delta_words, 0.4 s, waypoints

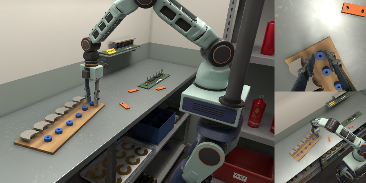R -199 492 1048, 0 100 0, 86 0 -51, 38. Base. Camera 531, 2 38 92, 100 -6 0

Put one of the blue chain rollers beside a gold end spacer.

R right 1 down 2 away 1 tipaway 0 close 21 B500500500
